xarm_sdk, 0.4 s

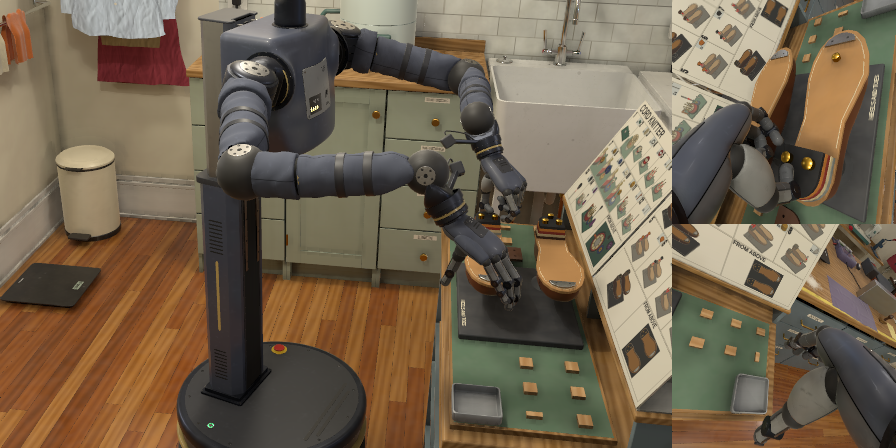R 633 -438 229, 0 0 -100, 100 -5 0, 96, tips 15 -12 123, 21 106 124, 4 106 125, -13 107 122, -28 104 102. L 569 -29 167, 0 0 -100, -86 51 0, 13, tips 17 -27 106, 17 -67 108, 6 -44 74, -10 -40 66, -21 -39 60. Base. Camera 877 -1618 923, -36 82 -44, 91 41 3
right.set_servo_cartesian([633.1, -438.0, 228.9, 180.0, 0.0, 87.3])
right.set_gripper_position(850)
right.move_thumb(15.0, -12.0, 123.1)
right.move_index(21.1, 105.7, 124.2)
right.move_middle(4.0, 106.2, 125.3)
right.move_ring(-12.5, 106.7, 121.6)
right.move_little(-28.1, 104.4, 102.2)
left.set_servo_cartesian([568.8, -29.0, 167.4, 179.9, 0.2, -120.4])
left.set_gripper_position(117)
left.move_thumb(16.9, -27.2, 106.1)
left.move_index(17.3, -67.1, 107.5)
left.move_middle(6.4, -43.7, 73.9)
left.move_ring(-9.8, -40.1, 65.8)
left.move_little(-21.5, -38.8, 60.0)
base.move(0.0, 0.0, 0.0)

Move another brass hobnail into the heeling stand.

right.set_servo_cartesian([633.0, -438.2, 228.9, 180.0, -0.1, 87.3])
left.set_servo_cartesian([569.0, -29.2, 165.2, 180.0, 0.2, -120.4])
left.set_gripper_position(67)
left.move_thumb(17.4, -31.7, 106.1)
left.move_index(17.8, -62.6, 107.5)
left.move_middle(6.4, -43.8, 74.0)
left.move_ring(-9.9, -40.0, 65.8)
left.move_little(-21.2, -38.8, 60.1)
base.move(0.1, 0.0, 0.0)
